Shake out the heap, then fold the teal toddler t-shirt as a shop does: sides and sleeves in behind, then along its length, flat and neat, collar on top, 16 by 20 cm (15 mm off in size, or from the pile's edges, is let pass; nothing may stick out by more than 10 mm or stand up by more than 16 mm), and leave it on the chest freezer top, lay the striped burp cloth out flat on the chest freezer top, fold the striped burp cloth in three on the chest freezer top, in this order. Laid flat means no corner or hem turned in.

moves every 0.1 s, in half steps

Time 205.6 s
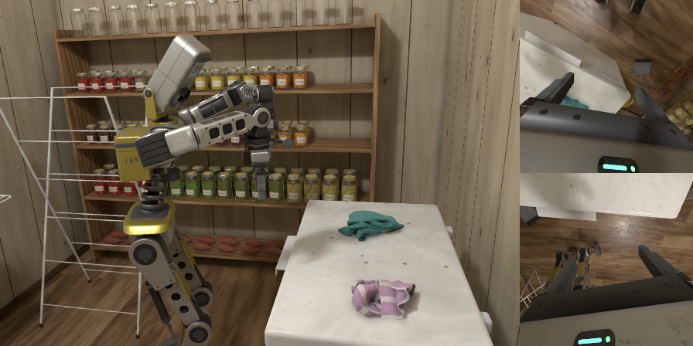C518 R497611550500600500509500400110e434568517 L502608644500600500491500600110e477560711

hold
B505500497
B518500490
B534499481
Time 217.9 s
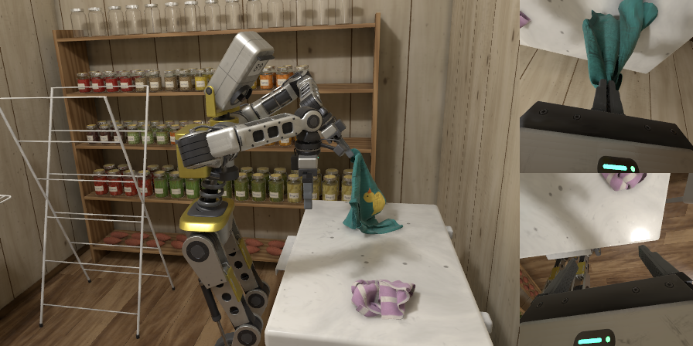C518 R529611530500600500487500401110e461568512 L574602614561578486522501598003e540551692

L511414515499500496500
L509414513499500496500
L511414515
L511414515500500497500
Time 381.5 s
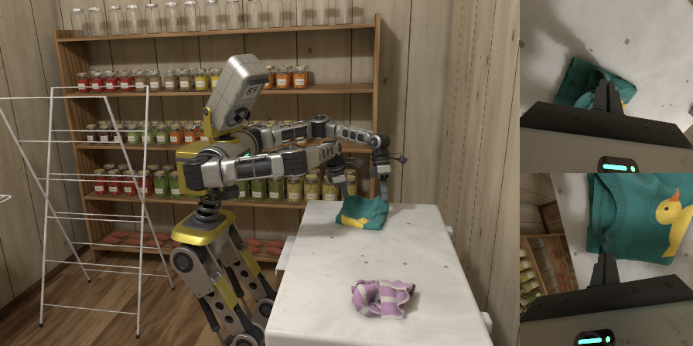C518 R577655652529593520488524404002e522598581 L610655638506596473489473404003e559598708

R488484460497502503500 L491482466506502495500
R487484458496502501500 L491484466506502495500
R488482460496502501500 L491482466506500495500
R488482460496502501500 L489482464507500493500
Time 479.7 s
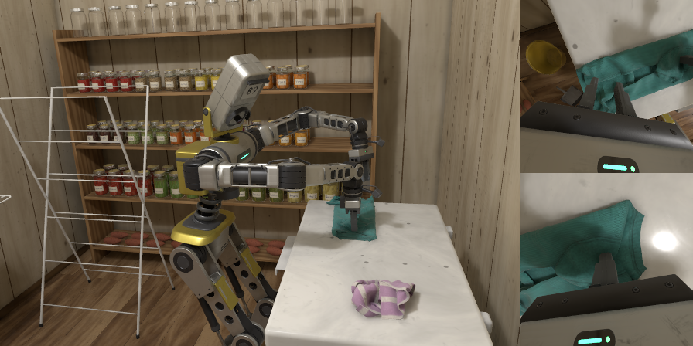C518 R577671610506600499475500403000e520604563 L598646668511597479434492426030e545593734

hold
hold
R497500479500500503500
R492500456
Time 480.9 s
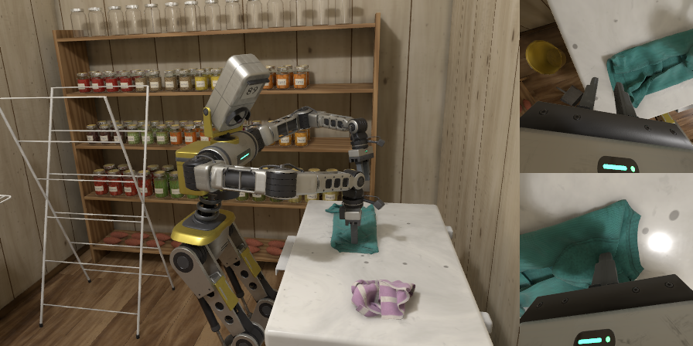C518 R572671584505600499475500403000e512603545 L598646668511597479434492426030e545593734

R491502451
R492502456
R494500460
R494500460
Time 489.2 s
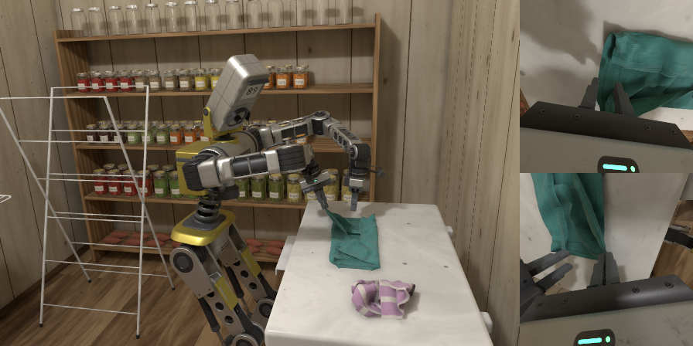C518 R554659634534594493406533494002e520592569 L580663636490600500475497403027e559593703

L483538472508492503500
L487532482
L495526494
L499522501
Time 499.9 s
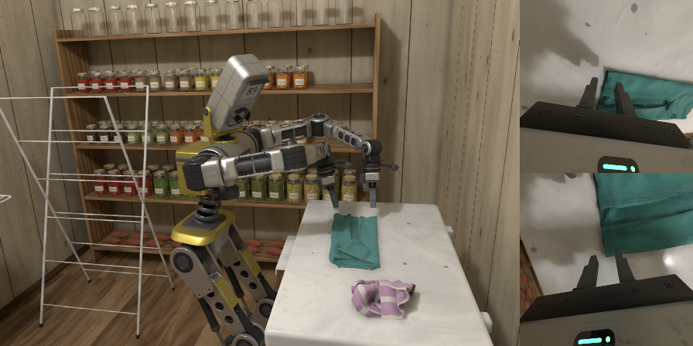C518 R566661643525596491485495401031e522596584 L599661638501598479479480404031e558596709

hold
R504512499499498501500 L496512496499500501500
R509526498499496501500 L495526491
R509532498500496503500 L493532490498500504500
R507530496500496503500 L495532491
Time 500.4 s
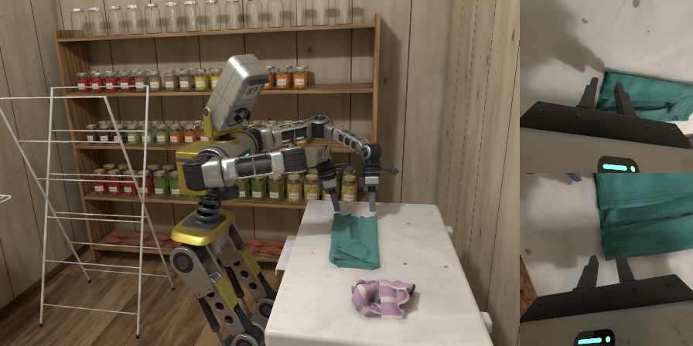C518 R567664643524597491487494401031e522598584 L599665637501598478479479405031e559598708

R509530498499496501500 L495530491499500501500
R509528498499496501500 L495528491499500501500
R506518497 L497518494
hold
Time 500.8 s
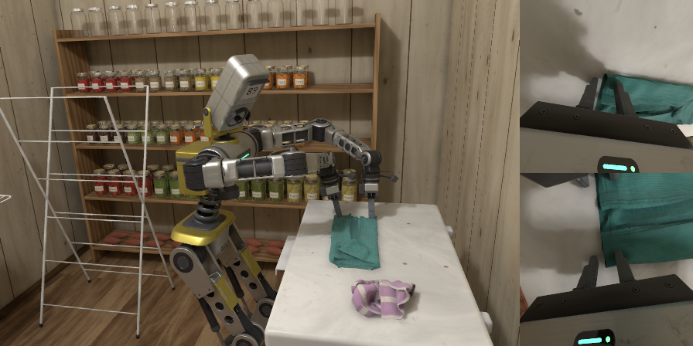C518 R569671642523597491490493401031e523601585 L598671635499597477479478405031e559601706

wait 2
R500500500
R500502500 L499502499
R500504500 L499504499
hold
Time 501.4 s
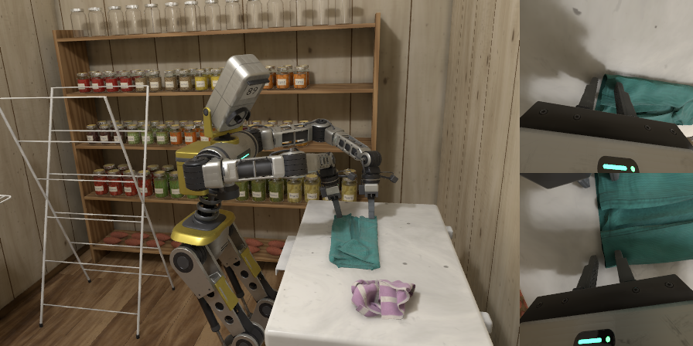C518 R569671642523597491490493401031e523602585 L597671635499597477479477405031e559601706

R500502500500500500496 L500502500500500500496
R500502497 L500502497
R500502497500500500495 L499502496500500500495
R500502497 L499502496
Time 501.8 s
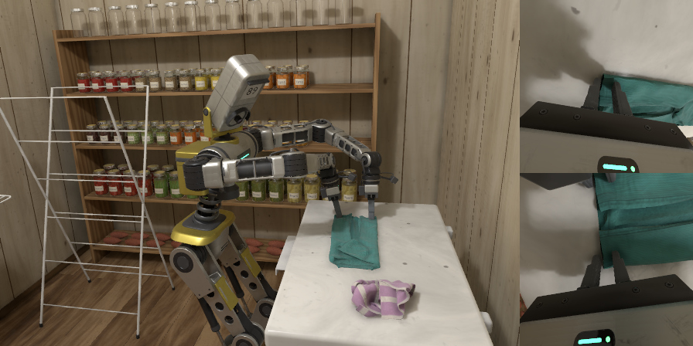C518 R569671642523597491490493401022e523602585 L597672635499597477479477405022e559602706

R500502497500500500494 L499502496500500500490
R500504494 L500502497500500500490
R499504496500500500493 L500502497500500500497
R500502497 L499502496
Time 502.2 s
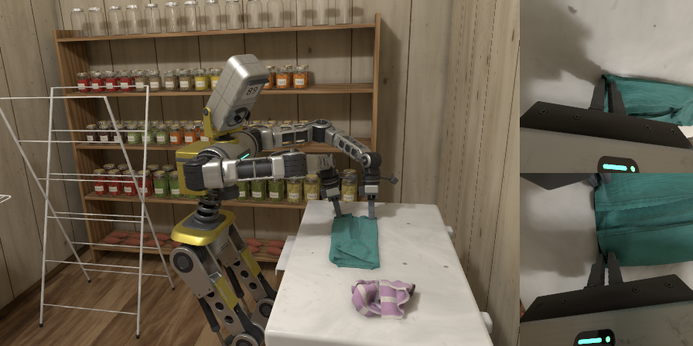C518 R569672641523597491490493401008e523602584 L597672634499597477479477405008e560602705

R500502497501498501497 L499504496500500500497
R502504496
R500504494500500500500 L500504497
hold
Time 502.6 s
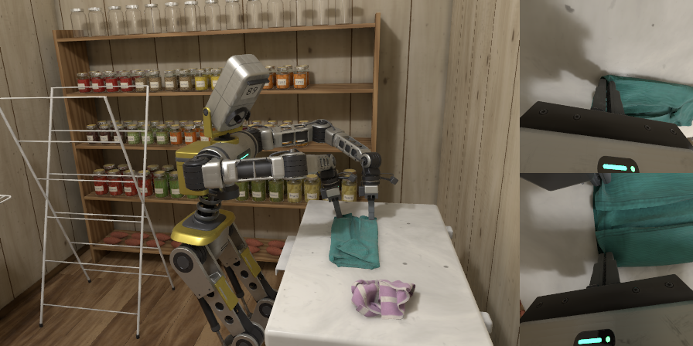C518 R569672641523597492491494401002e523602583 L597672633499597477479477405004e560602705

R500506497 L499504499
R500506497 L499502499
hold
L500504500
L500504500
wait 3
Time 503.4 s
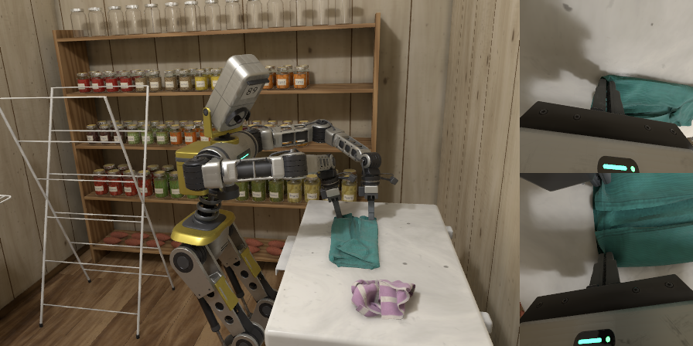C518 R569672640523597492491494401002e523602583 L597672633499597477479477405004e560602705

R500490500 L501490501503500500500
R500478500501502501500 L503476503504500499500
R500468500503504500500 L503466503504500499500
R499464501 L500464503504500499500
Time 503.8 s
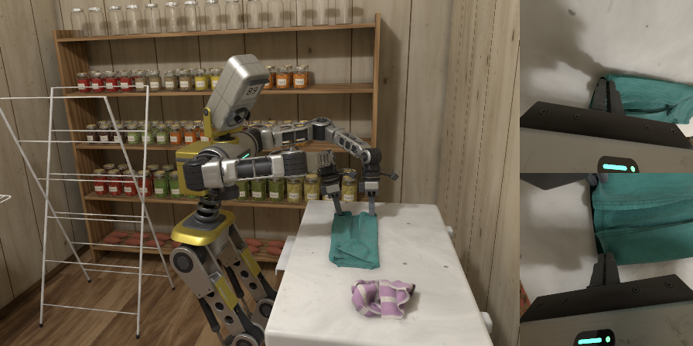C518 R569667640523597493489495401002e523600582 L597667633499598480479480404004e560600704

R499466501501504499500 L500464503503500497500
R499470501 L501470504503500497500
R500480503 L503480503
R500492503501500501500 L501494501503500500500
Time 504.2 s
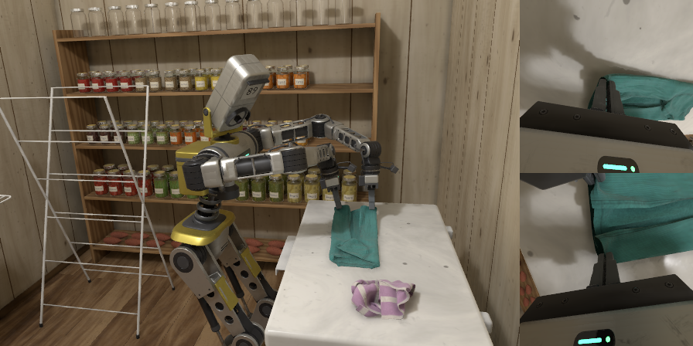C518 R568662641523597493487496401002e522597582 L597661634501598481479482404004e559596705

R500500500 L500500500
hold
hold
hold
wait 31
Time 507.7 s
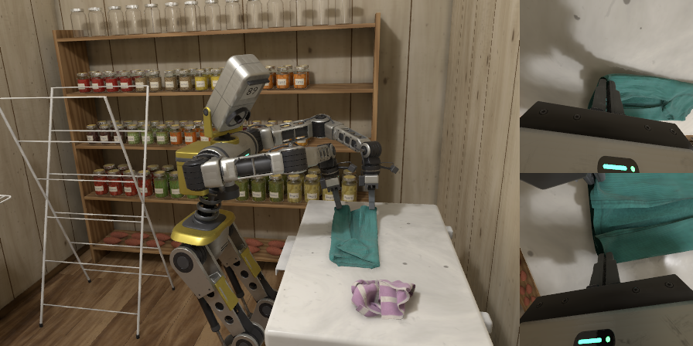C518 R568662641522597493487496401002e522597582 L597662634501598482479483404004e559596704

R501476507503502497500 L501476507501500499500
R502452514506502497500 L502454514504500496500
R501442516506504497500 L505442517505500493500
R501444516507504499500 L505444517506500495500
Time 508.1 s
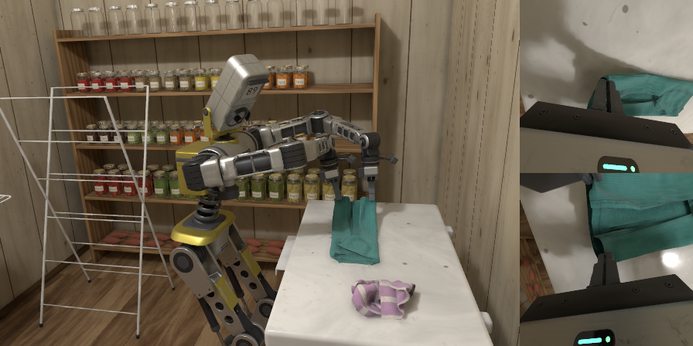C518 R568654643524597496485499401002e522593582 L598654636504599484478485403004e558592706

R502444517509504498500 L505444517506500495500
R502444517509502498500 L503444519506498495500
R504450523510502496500 L506450524504498496500
R507454532514504495500 L507454532506500497500
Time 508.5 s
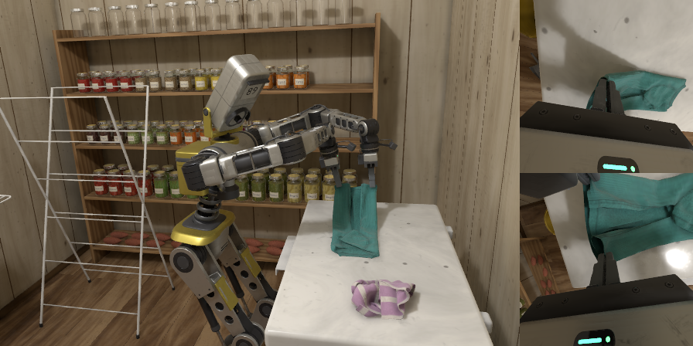C518 R569642647526597501484506402002e521588582 L599642640507599488479490403004e557587708

R508458539517504495500 L508458536506500497500
R508458536519504497500 L508456536506500495500
R508458536517502495500 L508458536506500495500
R509458537519502494500 L509460537507500496500e488478514
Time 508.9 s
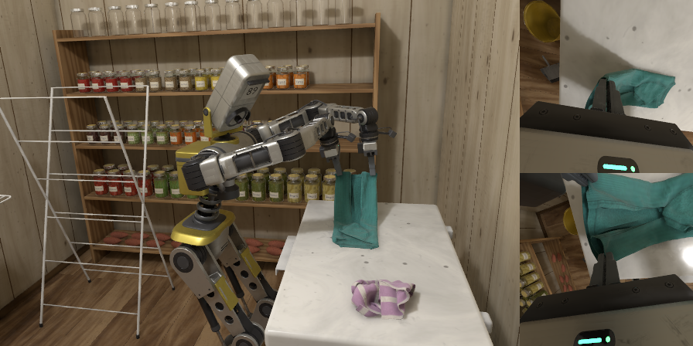C518 R571632656530594514481520404002e520586584 L601632649511599493478495402004e554584712

R509468543522502494500 L511468542506500497500e486482518
R510478547526502496500 L510478547504500496500
R511484552526502496500 L511484552504500496500
R510484547523502496500 L512484549
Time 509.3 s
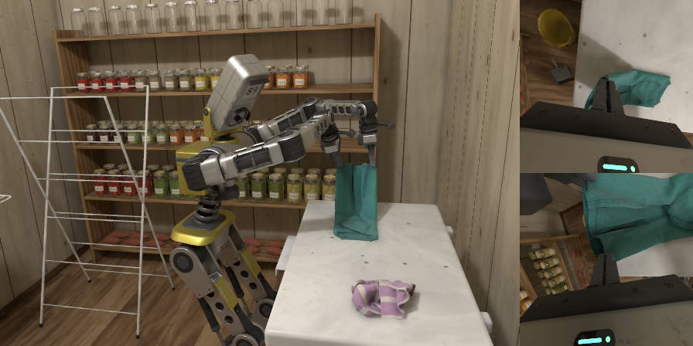C518 R573627666533589530481538409002e520587586 L603627659513599496478499402004e552581717

R505490530516502497500 L505490530
R502496511 L502496511501500499500
hold
hold
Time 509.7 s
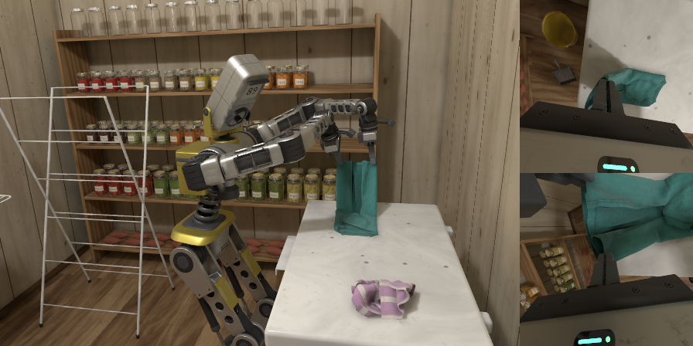C518 R574626668535587534481542412002e521588587 L604626662514599496478500402004e551581719

hold
hold
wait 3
R495502483499500501500 L500504482504500499500
R489506467497500503500 L499506463508500500500
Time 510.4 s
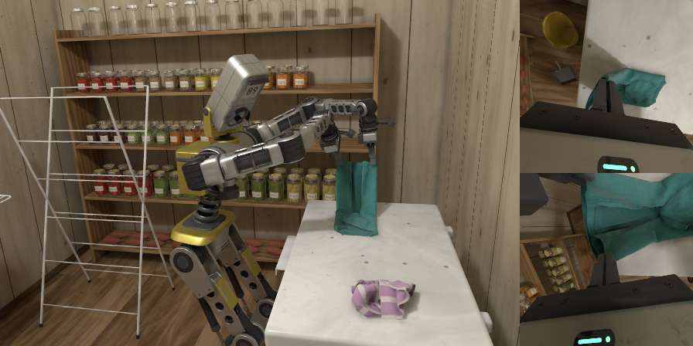C518 R574626667534588534480542411002e521588586 L604626661514599497478501402004e551581718

R487508455496498504500 L498508453510500499500
R488508457496498504500 L497508455510500499500
R488508460 L499508457510500496500
R487508458497500503500 L499508457510498496500
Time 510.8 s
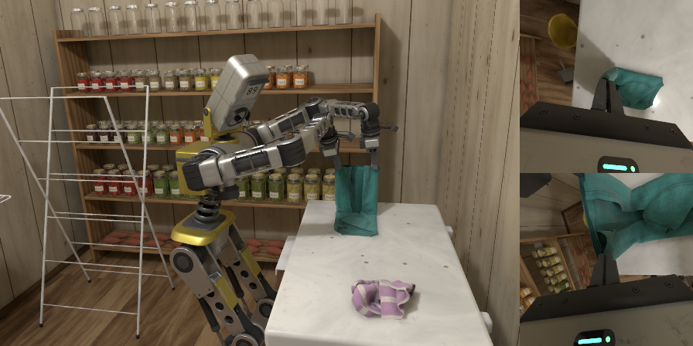C518 R570628657532589531480539410002e520588577 L603628650516599506478509403004e554579707

R489510458497500503500 L497510457509498498500
R491512460497500503500 L492512459510500499500
R492512461497498503500 L491512460510500499500
R491512460 L492512461509500498500
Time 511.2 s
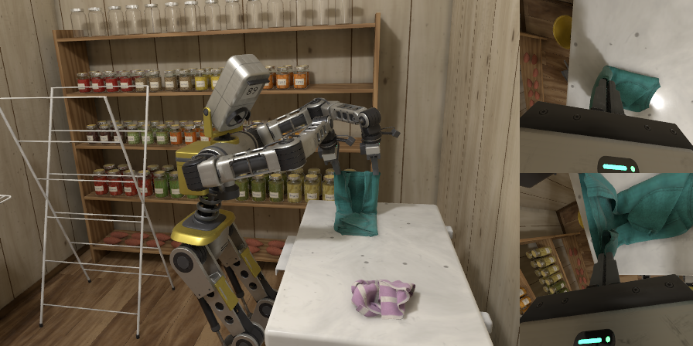C518 R569630649531590530480537409002e519589569 L602630642516598512479516403004e556579697

R491512460500500503500 L492512461509500498500
R492512461500500503500 L492512461509500498500
R492514464 L492514461507500499500
R493518466497500503500 L493518466507500499500
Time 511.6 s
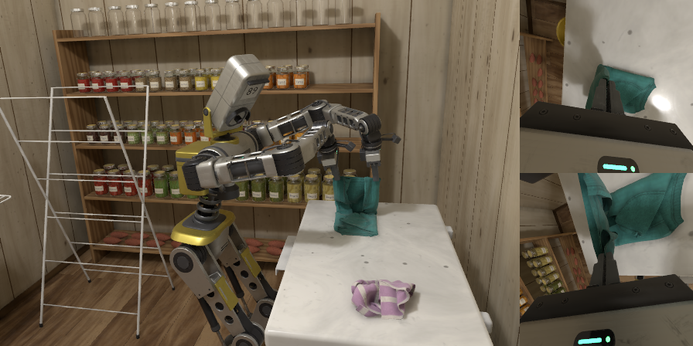C518 R566633640529591530480536409002e518591561 L600634633518597519480522405004e557579688

R495520467 L493520468506502497500
R493520468 L493520468506502497500
R493520468499498501500 L492520467506500500500e498504459
R492522467 L493522466507500499500
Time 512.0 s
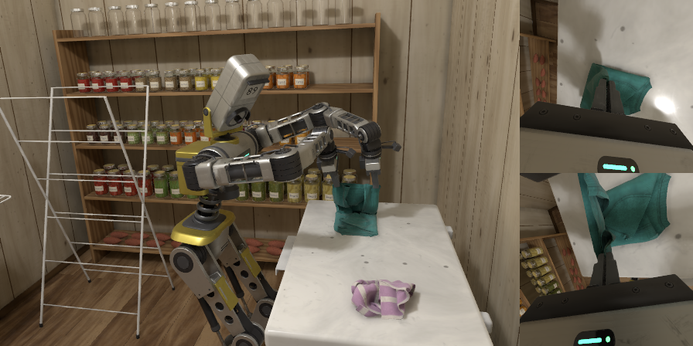C518 R565637634528592529480535408002e516593555 L599637627519596523479526406004e557581679

R493526466500500503500 L493526466506500497500
R495532467500500503500 L492530467506500497500
R496534466500498503500 L490532468507500499500
R496532469 L492532470507500499500
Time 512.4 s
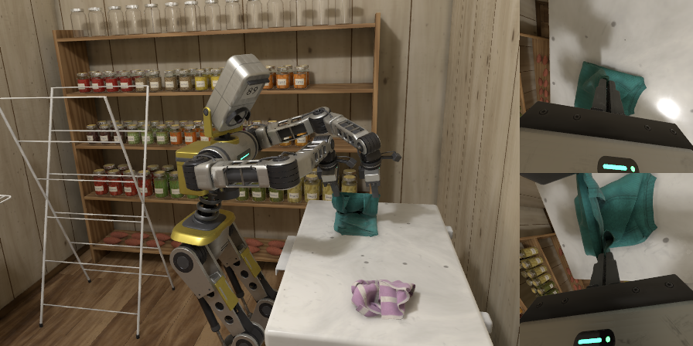C518 R564644627526592529480534408002e513597549 L597644620520594527480531407004e556584670

R498520480 L495520480
hold
R500500500
hold
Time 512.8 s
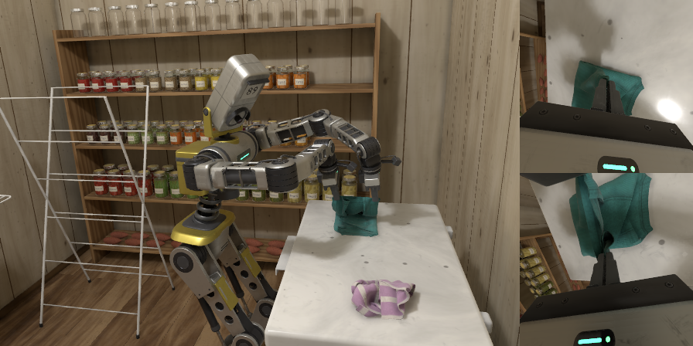C518 R564646625526592529480534408002e513598547 L596646617520594529480533408004e556586667

L500500500
hold
R499502499 L499504499
R499516490501500501500 L496516490
R497530481503500503500 L495530480501500499500
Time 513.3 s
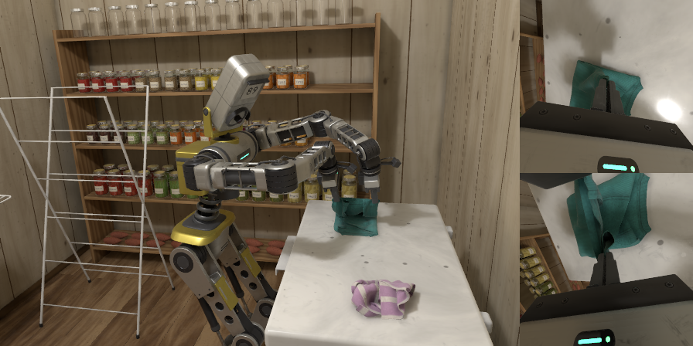C518 R563648623525592529480534408002e512599546 L596648616520594529480533408004e556586666

R496536477504500502500 L494536476
R497534479504500502500 L494534476503500500500
R497534479503498503500 L494534478503500500500
R497534481503498503500 L495536480
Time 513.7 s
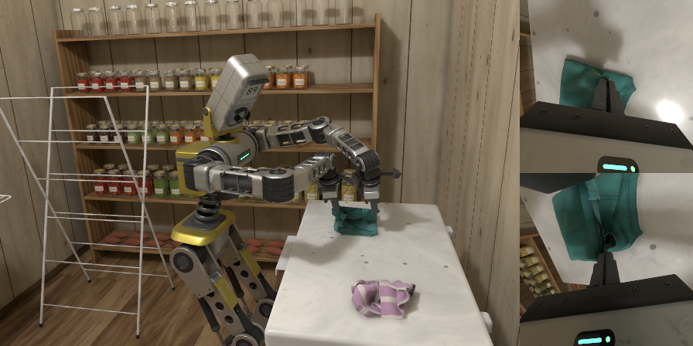C518 R563656618523592532480536409002e510604542 L594656611521593530480534408004e555591660

R498536483503498503500 L495536483501500499500
R498534483503498503500 L497532484501500499500
R498526486503500503500 L495526486503502500500
R498520489 L496520490
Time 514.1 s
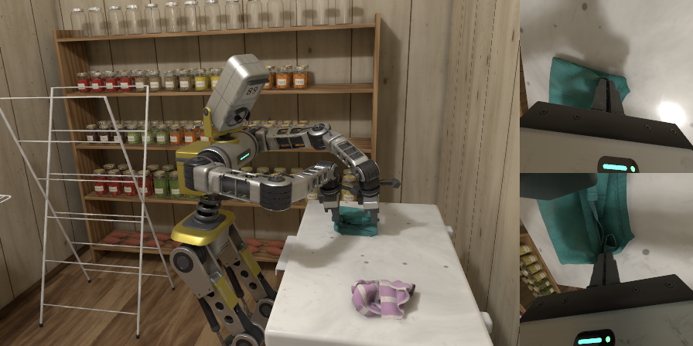C518 R562662615521592534480538410002e508608539 L593662608521592532480536409004e553596655

R499518490500500503500 L496518493501500499500
R499518490 L499516493
R499516490 L498516491501500499500
R498514491500498500508 L498516491503500500506
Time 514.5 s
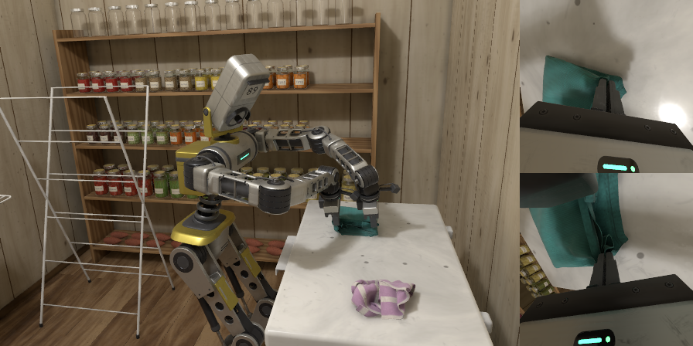C518 R562666613520592533479537410002e507610538 L593666606522592533480537409004e552598653

R499510490 L498510489501500499500
R498504489500500500509 L498504489500500497514
R498500489 L496502487
R496500487 L496502487499502499500
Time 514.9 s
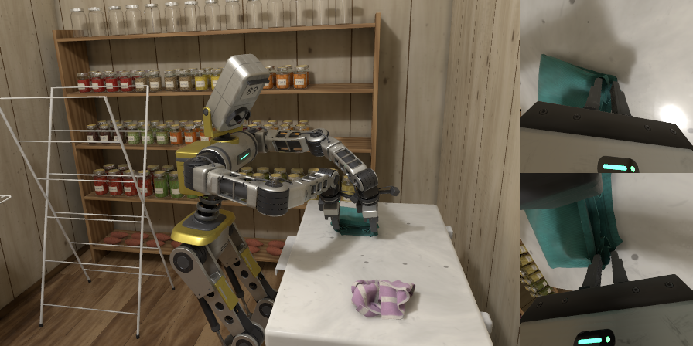C518 R561667611520592534480537409018e505611536 L592667604523592533481538409018e551600650

R498500486501500501500 L497500484499502499500
R497498484 L495498483500502497503
R497496481501500501500 L495498483500502497500
R497496481501498501504 L495498483
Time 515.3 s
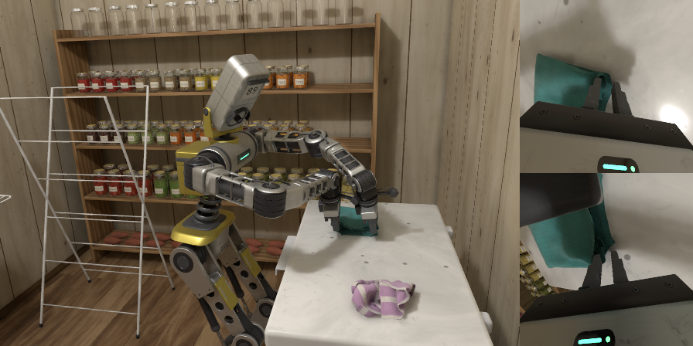C518 R561666607519592535480538410018e503611534 L591667600525591532480538410021e549601647

R495498483503498500500 L495496483497500497500
R497498484503500500507 L497496484499500496508
R498488489 L498488489
R499480493501500501507 L497480494500500500507
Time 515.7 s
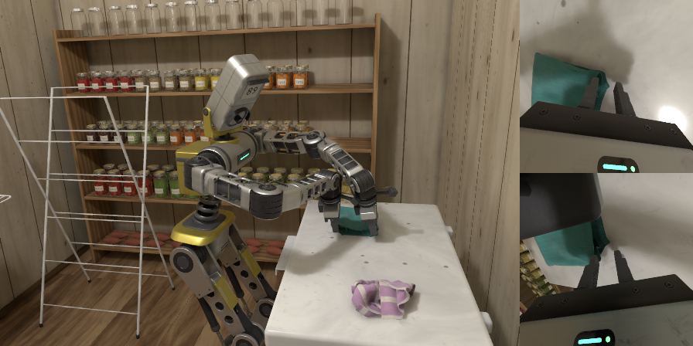C518 R560665605519591536480539410029e501611532 L591665597527591532481538409029e548601645

R500476497503500500500 L497476497
R500478497 L496478498
hold
L500496500
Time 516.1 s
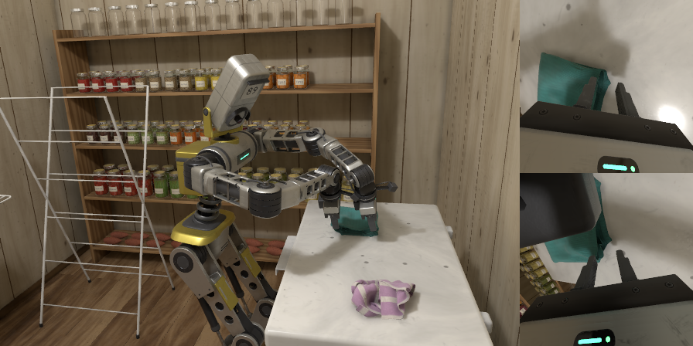C518 R560661604519591537480541411036e500609531 L590661597526591532481537409036e547598645

hold
R500500500
R501502504500500500507 L501502501500500500509
R503508516497498503500 L507506510500500503500
R508514527494498505509 L512512522498500507518
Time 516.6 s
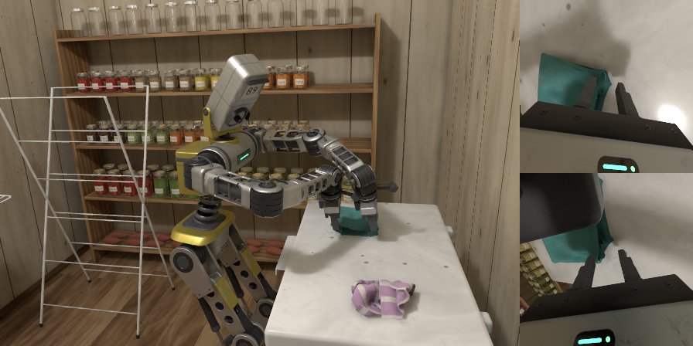C518 R560662605518591537480540410043e502610532 L590662598526591532480537409036e548599645

R511518533491498505500 L516516526497498508500
R508518530491498505500 L513516523497498505500
R505518517 L506516513
R501516504 L501518504499500501500
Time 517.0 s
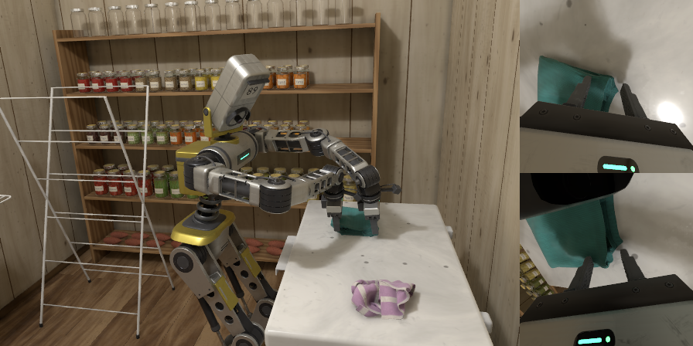C518 R562665611514594532480534408050e507610539 L593665602522593530480535408054e551600649

R500518500 L500518500
R500516500e500500500 L501516499
R500516500 L500516500
R500514500 L500516500
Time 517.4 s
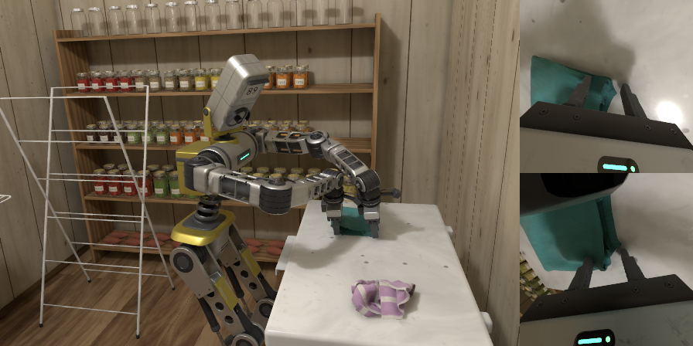C518 R562669611514594532480534408050e507611539 L593669602521593530480534408054e551602649

L500510500
R500504500
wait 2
R501504501500500500496 L500504503501500501496
R501504501500500500493 L500504503501500501492
